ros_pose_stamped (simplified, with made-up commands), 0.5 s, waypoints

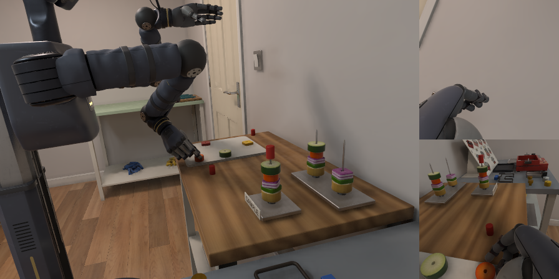R 427 -84 34, 65 -13 -75, -17 -98 2, 19, tips 15 22 125, 15 69 126, 6 43 74, -10 40 66, -22 39 59. L 552 17 476, 67 -67 -31, -74 -57 -36, 96, tips 15 12 123, 21 -106 124, 4 -106 125, -13 -107 122, -28 -104 102. Camera 207 -906 324, 30 91 -28, 94 -33 -9
right_pose: {position: {x: 0.4271, y: -0.0840, z: 0.0340}, orientation: {x: 0.933, y: -0.077, z: 0.349, w: 0.041}}
right_gripper: {position: 0.0195}
right_thumb: {thumb_x: 0.0153, thumb_y: 0.0215, thumb_z: 0.1245}
right_index: {index_x: 0.0153, index_y: 0.0688, index_z: 0.1259}
right_middle: {middle_x: 0.0061, middle_y: 0.0432, middle_z: 0.0740}
right_ring: {ring_x: -0.0098, ring_y: 0.0405, ring_z: 0.0663}
right_little: {little_x: -0.0217, little_y: 0.0392, little_z: 0.0593}
left_pose: {position: {x: 0.5518, y: 0.0166, z: 0.4760}, orientation: {x: 0.673, y: -0.447, z: 0.578, w: 0.115}}
left_gripper: {position: 0.0960}
left_thumb: {thumb_x: 0.0150, thumb_y: 0.0120, thumb_z: 0.1231}
left_index: {index_x: 0.0211, index_y: -0.1056, index_z: 0.1242}
left_middle: {middle_x: 0.0040, middle_y: -0.1062, middle_z: 0.1253}
left_ring: {ring_x: -0.0126, ring_y: -0.1069, ring_z: 0.1215}
left_little: {little_x: -0.0282, little_y: -0.1044, little_z: 0.1022}

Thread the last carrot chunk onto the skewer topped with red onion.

right_pose: {position: {x: 0.4271, y: -0.0839, z: 0.0280}, orientation: {x: 0.933, y: -0.077, z: 0.349, w: 0.041}}
right_gripper: {position: 0.0014}
right_thumb: {thumb_x: 0.0160, thumb_y: 0.0322, thumb_z: 0.1223}
right_index: {index_x: 0.0166, index_y: 0.0562, index_z: 0.1229}
right_middle: {middle_x: 0.0061, middle_y: 0.0432, middle_z: 0.0715}
right_ring: {ring_x: -0.0098, ring_y: 0.0405, ring_z: 0.0638}
right_little: {little_x: -0.0207, little_y: 0.0392, little_z: 0.0573}
left_pose: {position: {x: 0.5516, y: 0.0166, z: 0.4762}, orientation: {x: 0.673, y: -0.447, z: 0.578, w: 0.115}}
